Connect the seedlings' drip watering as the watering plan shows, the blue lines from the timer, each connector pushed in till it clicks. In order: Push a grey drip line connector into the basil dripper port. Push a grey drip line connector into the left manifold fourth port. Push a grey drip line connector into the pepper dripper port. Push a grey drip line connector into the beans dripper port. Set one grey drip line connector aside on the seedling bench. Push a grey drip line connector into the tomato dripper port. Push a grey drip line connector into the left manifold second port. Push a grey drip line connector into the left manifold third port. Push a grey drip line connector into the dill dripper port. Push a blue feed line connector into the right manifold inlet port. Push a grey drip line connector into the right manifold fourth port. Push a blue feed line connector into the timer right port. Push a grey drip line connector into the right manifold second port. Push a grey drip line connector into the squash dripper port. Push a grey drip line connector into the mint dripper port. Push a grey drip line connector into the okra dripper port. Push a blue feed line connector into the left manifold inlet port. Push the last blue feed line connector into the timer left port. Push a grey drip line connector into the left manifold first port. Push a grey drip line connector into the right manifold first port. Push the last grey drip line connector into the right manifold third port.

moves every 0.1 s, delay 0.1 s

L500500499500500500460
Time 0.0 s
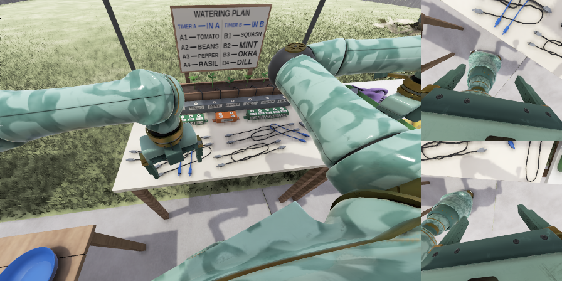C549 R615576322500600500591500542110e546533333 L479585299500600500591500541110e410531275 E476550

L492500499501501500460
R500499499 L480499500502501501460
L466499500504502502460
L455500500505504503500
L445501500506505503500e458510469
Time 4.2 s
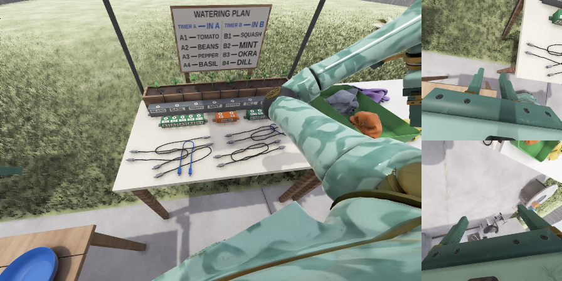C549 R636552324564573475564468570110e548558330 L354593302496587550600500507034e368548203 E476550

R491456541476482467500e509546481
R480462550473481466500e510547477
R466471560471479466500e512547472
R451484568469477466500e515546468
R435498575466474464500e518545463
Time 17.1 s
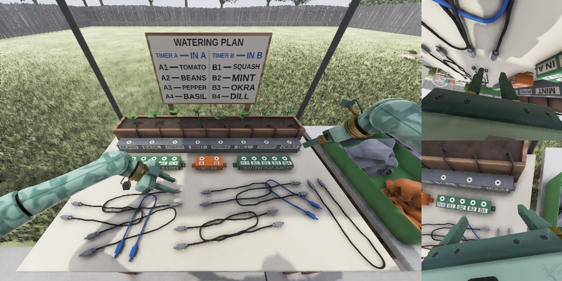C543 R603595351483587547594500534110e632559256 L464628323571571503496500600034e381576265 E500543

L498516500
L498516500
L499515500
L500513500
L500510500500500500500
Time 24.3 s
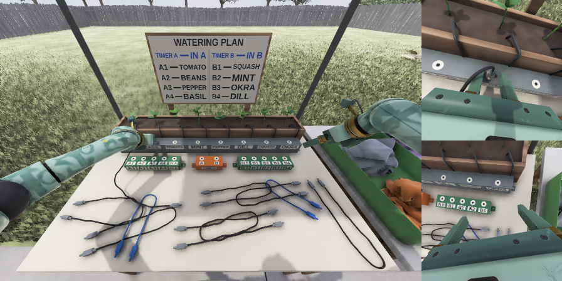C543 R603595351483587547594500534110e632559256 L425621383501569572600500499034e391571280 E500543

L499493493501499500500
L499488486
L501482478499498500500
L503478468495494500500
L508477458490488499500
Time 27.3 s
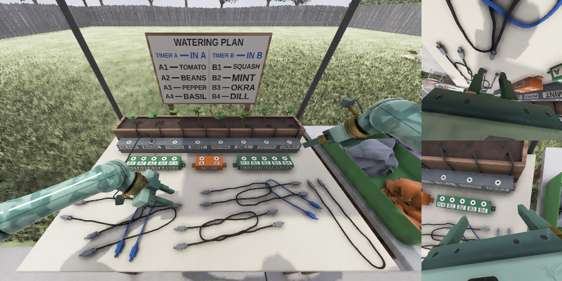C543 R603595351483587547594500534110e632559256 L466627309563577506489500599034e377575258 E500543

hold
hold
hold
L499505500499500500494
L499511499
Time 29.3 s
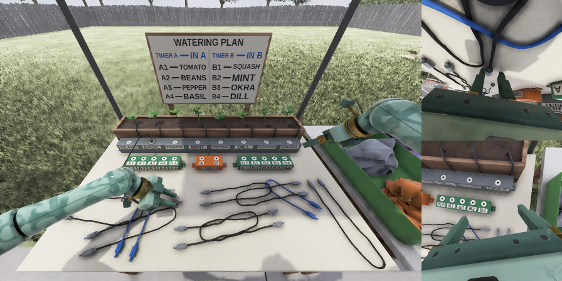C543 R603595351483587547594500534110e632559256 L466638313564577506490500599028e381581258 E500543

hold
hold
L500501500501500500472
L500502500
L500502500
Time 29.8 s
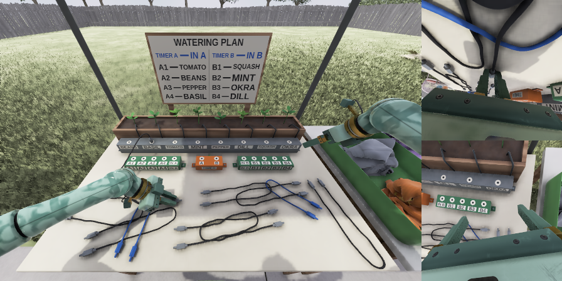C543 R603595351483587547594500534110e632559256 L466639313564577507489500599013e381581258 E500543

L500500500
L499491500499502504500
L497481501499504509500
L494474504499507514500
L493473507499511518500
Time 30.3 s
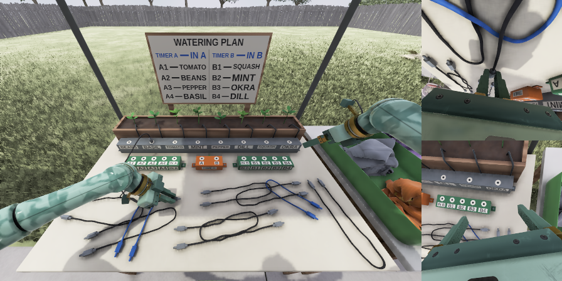C543 R603595351483587547594500534110e632559256 L465634313558582504493499600013e381579260 E500543

L491474510500515520500
L489476513501519521500
L488480514502521521500
L487482516504521521500
L488485517506521520500
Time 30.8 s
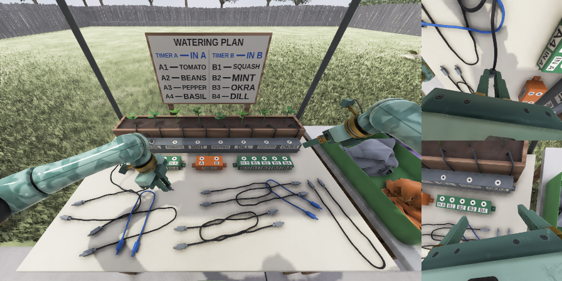C543 R603595351483587547594500534110e632559256 L460623319525597494523500597013e387570276 E500543

L488487518507522519500
L488488518508522518500
L488489520509522517500
L489491520510522516500
L490492521512523515500
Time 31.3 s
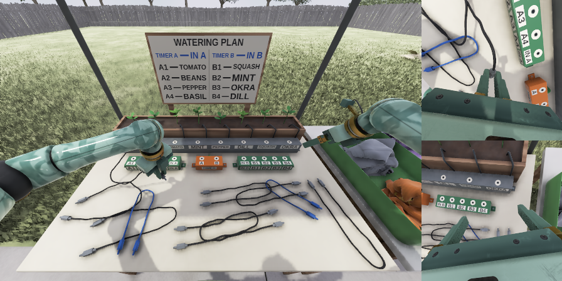C543 R603595351483587547594500534110e632559256 L453616329493600506559500581013e394563287 E500543

L491493522513523513500
L491494522514522512500
L491495523514522511500
L492496523515523510500
L493498525516523508500
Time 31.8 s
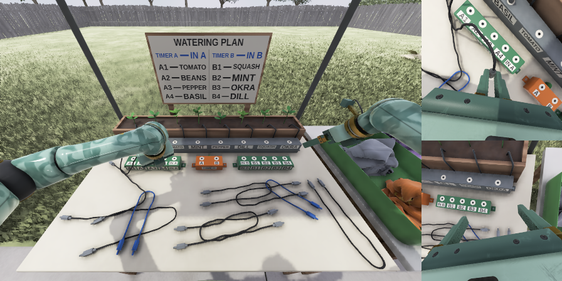C543 R603595351483587547594500534110e632559256 L449613341479591535586500550013e396563288 E500543

L494500525517523506500
L495502525517522505500
L496504524516521504500
L497507522514519502500
L497510519511516500500
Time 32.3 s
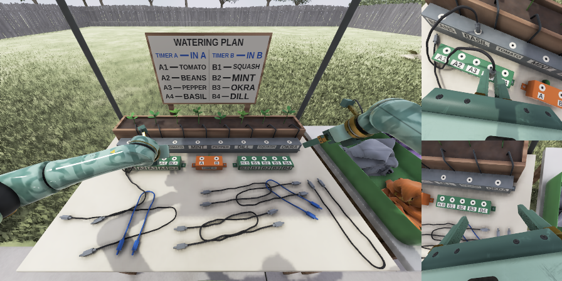C543 R603595351483587547594500534110e632559256 L446615354490575565599501514013e390568281 E500543

L497513515508511500500
L499513511505506499500
L500509506
hold
L500501499500500500500
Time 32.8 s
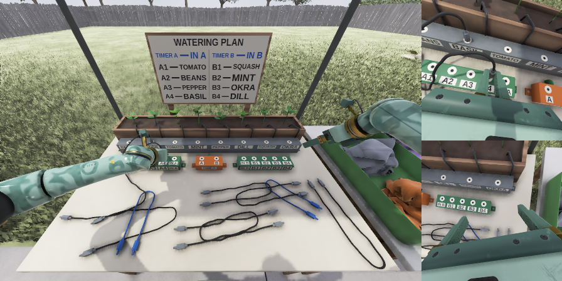C543 R603595351483587547594500534110e632559255 L445620360500568574600500500013e388570277 E500543

hold
hold
L500499500
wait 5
L500501500502501500500
L499504500504501499500
L498508500504500500500
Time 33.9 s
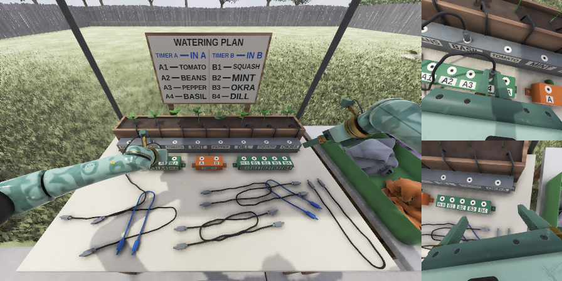C543 R603595351483587547594500534110e631559256 L446620360500567574600500500013e388570277 E500543

L499509500502500500500
L500509500501500500500
L500507500
L500507499
L500506499
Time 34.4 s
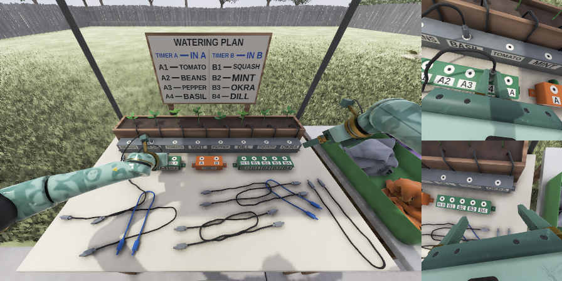C543 R603595351483587547594500534110e631559256 L445625361501564577600500499013e388573276 E500543

L500509499
L500512499
L500514499
L500515499
L500513499
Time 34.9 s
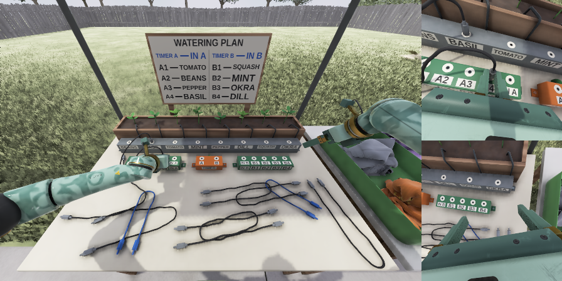C543 R603595351483587547594500534110e631559256 L445628361500563578600500500013e389575276 E500543

hold
L500507499
L500503499
L500500499
L500498499
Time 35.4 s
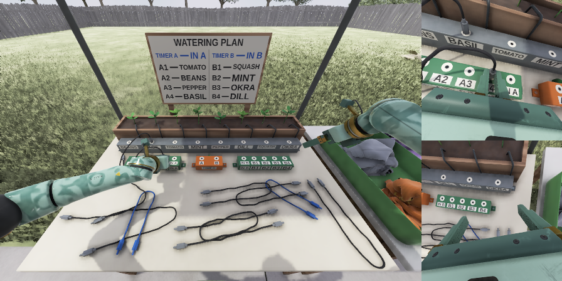C543 R603595351483587547594500534110e631559256 L445628361500563578600500500013e389575275 E500543

hold
hold
R491501496498505499460 L500498499500500500521
R480503493494510499460 L500497498
R469505490491515498460 L500495494
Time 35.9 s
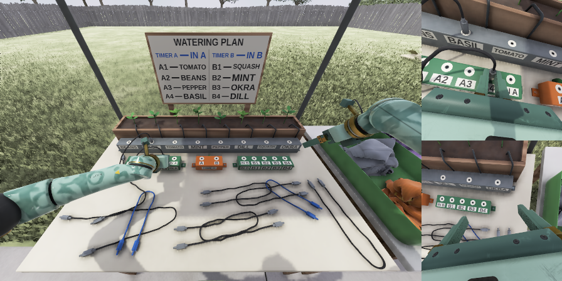C543 R602595350485587546595500532099e631559256 L445628361501564577600500499027e389575275 E500543

R462507489489519498464 L499492490
R455509486486523499500 L498485483e489491494
R451509484485526500500 L496478476499501500500
R449509483484526501500 L488470472497503500500
R448510482484526503500 L477463473495505500500
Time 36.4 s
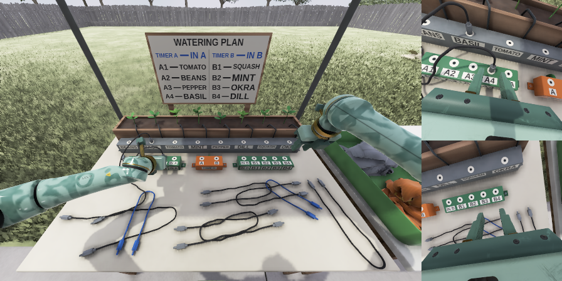C543 R582599344501596529600500496034e623562270 L444621354501564576600500499034e384571272 E500543

R447511482484526505500 L465463480493507500500
R446511482484526506500 L456465488491509501500
R445511483484526508500 L450469496489510501500
R445512484485526509500 L448472502488510501500
R445513484486526511500 L447476507489510502500
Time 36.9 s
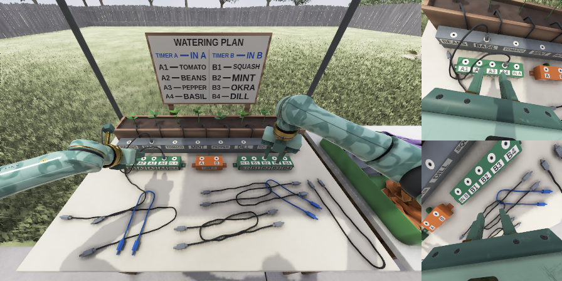C543 R555605335500600500588500452034e609559287 L426604345509574567599500486034e369553258 E500543

R445513485488526513500 L450480509490510502500
R445513486489525514500e481519505 L457485509491509502500
R444514486489525515500 L465489509493508501500
R445516487490525517500 L475496508494506501500
R446518488492524518500 L482501507496504502500
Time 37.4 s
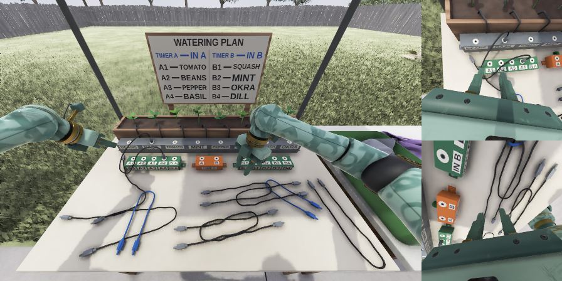C543 R526612327475595482557500418034e597566292 L402595350517584551595499469034e366546254 E500543

R448520490494523519500 L491502504
R452521491495521519500 L497501501
R462522493496517517500e492538478
R472522495498513515500 L500499500
R482521497499509513500
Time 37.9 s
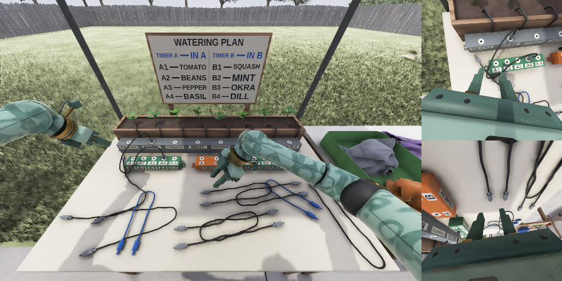C543 R500622322442580485523499403034e591582286 L397595352517586547594500466034e367546256 E500543

R490517499500505510500
R496511500
R499505500501501502500
hold
hold
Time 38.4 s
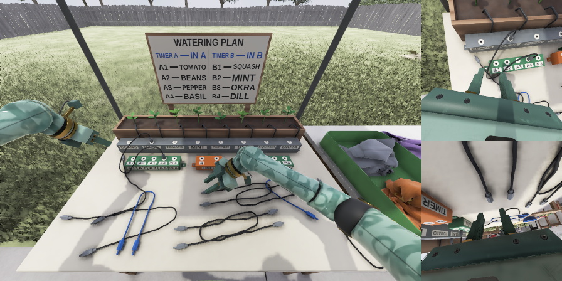C543 R494629321430571490514500401034e589591280 L397595352517586547594500466034e367546256 E500543

R501499500
hold
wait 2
R501508499500500500494
R501516498500499500500
R501519498
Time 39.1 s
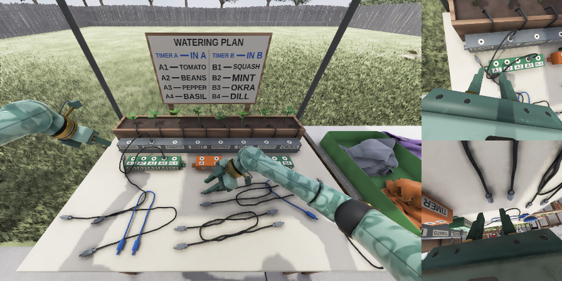C543 R495630321430571490514500401027e589591279 L397595352517586547594500466034e367546256 E500543

R501517499500499500500
R500513499
R500509500
R500505500
hold
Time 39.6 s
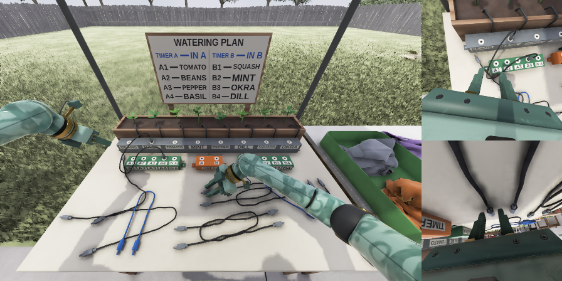C543 R495638320430571489515500401028e587594277 L397595352517586547594500466034e367546256 E500543

hold
hold
hold
R500500499500500500472
hold
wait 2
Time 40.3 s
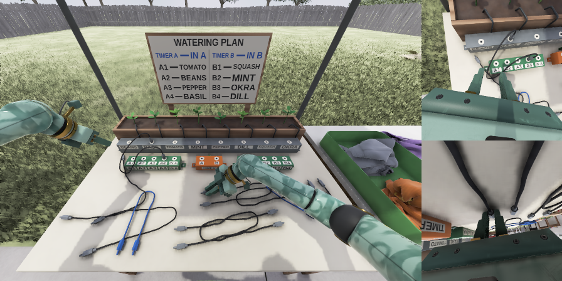C543 R495639320430571489515500401013e587594277 L397595352517586547594500466034e367546256 E500543

R501498500500500499500
R502489501501499495500
R503478504502497491500
R505470508503493486500
R507468512503490482500
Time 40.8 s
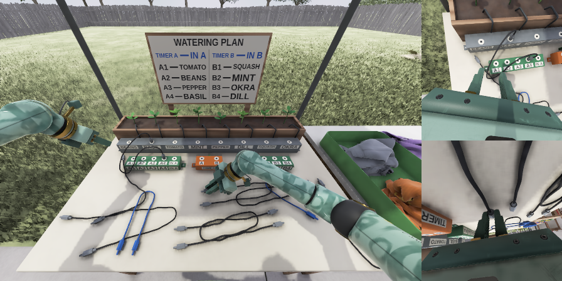C543 R496635321435575489517501401013e588591280 L397595352517586547594500466034e367546256 E500543

R509467517505486478500
R510469521507483477500
R511472523508481477500
R512476525510480478500
R512478526511480480500
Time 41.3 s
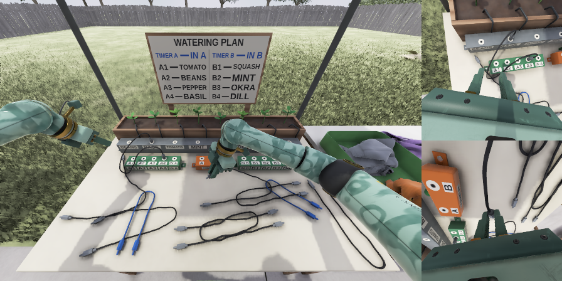C543 R500619330470594486542500409013e578571297 L397595352517586547594500466034e367546256 E500543

R511479528513480481500
R510481529514479482500
R510484529515479483500
R510485531516479484500
R509487532517479486500
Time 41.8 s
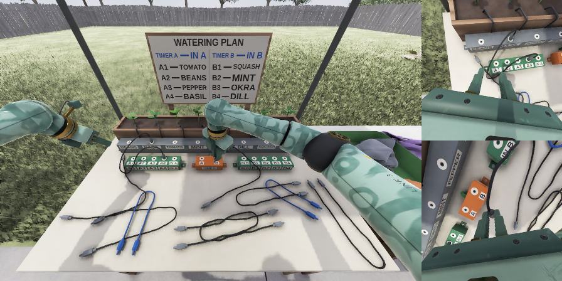C543 R506610345505600505573500431013e566558304 L397595352517586547594500466034e367546256 E500543

R508488533518478488500
R507491533519477489500
R507493534520478491500
R506496535521478492500
R505501535520478494500
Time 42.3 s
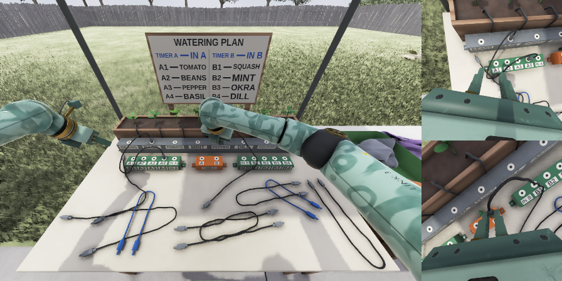C543 R510605362516590541593500464013e565557304 L397595352517586547594500466034e367546256 E500543

R503505533519479496500
R503512530516482498500
R502518526513485499500
R501520519509490500500
R501517510
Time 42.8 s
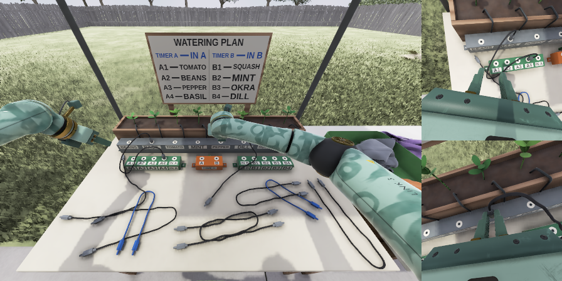C543 R512609379504572569600499496013e572562302 L397595352517586547594500466034e367546256 E500543

R500511504502498501500
hold
hold
hold
hold
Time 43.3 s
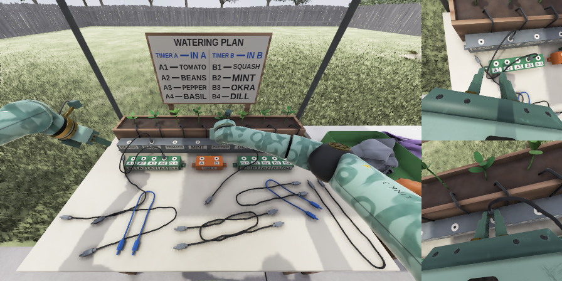C543 R512614382500569572600500500013e572565301 L397595352517586547594500466034e367546256 E500543

R500504499
R500508498
R500510498
R500510499500500499500
R500511499
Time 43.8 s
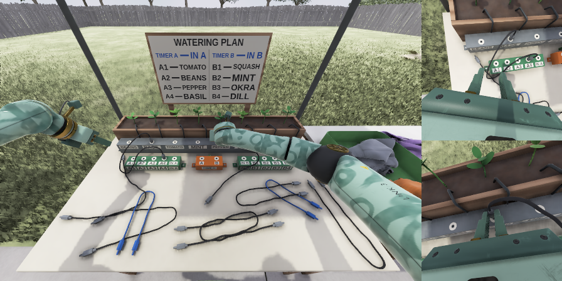C543 R512617382500569572600500500013e571566301 L397595352517586547594500466034e367546256 E500543

R500510500
R500507500
R500507499
R500510499
R500513500
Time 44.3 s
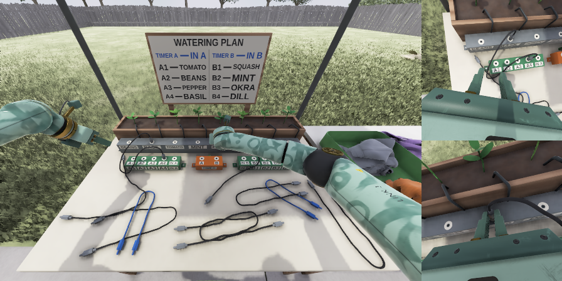C543 R512621382501569573600499500013e570568301 L397595352517586547594500466034e367546256 E500543

R500515500
R501517500
R500514499
R501513499
R500509499
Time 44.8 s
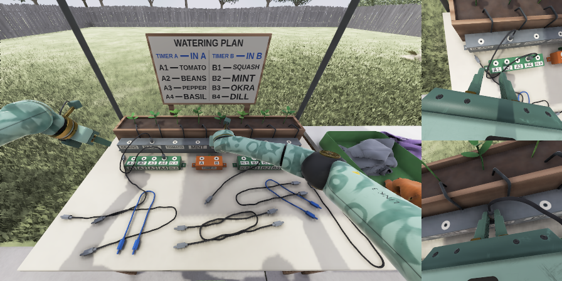C543 R512623383501567574600500499013e569570301 L397595352517586547594500466034e367547257 E500543

R500505499
R500503499
R500501499
hold
R500500499
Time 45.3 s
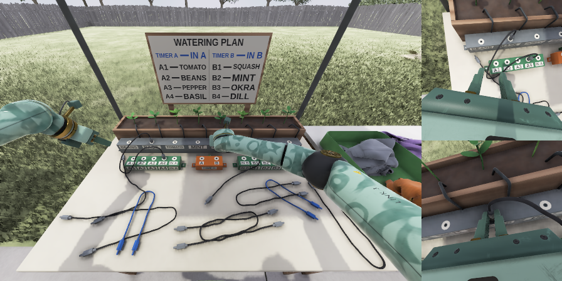C543 R512623382501568573600500500013e570569300 L397595352517586547594500466034e367546256 E500543

hold
hold
hold
R500500499499500500521 L500501500498505500500
R500500498e501496501 L500502501496511501500
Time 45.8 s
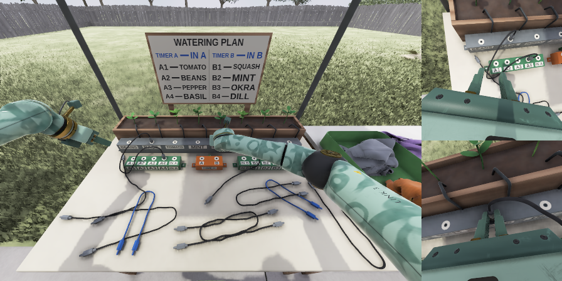C543 R512623382500569573600500500013e570569300 L397595352517586547594500466034e367546256 E500543

R500496495500500500500 L500503502494517503500
R501489491 L500505502493521504500
R503483483500499500500 L499506502492524506500e512501525
R507477476 L498506503492527507500e514499526
R519472471498498500500 L497506503492528508500
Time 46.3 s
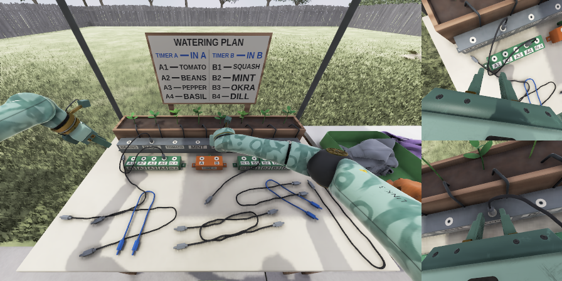C543 R512619378500569573600500500034e574568300 L397598353524592531579500438034e371548264 E500543

R531470469497497500500 L497507503492528509500
R543472472496496500500e554481486 L497507504494528510500
R551477475495495500500 L496508504495528511500
R555480480494495500500 L495508504496527512500
R557484483494494499500 L495508505497527512500
